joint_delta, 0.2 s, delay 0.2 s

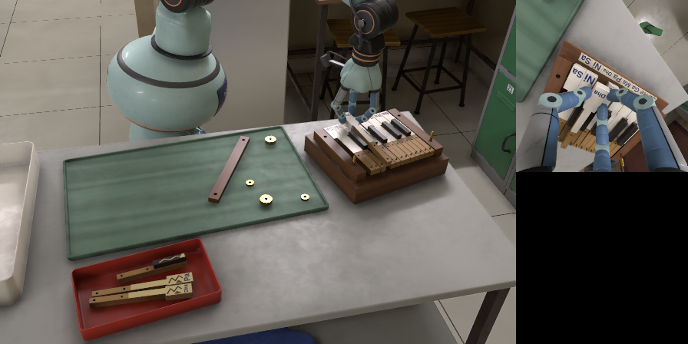R joints 36 29 99 8 50 -71, 384 -287 104, -5 6 -100, 87 49 -2, 22, tips 0 -25 147, 14 8 146, -13 8 146. Torso joints 251. Base. Camera 192 -1398 818, -2 78 -63, 100 4 1

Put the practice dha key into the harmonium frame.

R493502525490453512485t500509497i499493498m500495499 B500500500
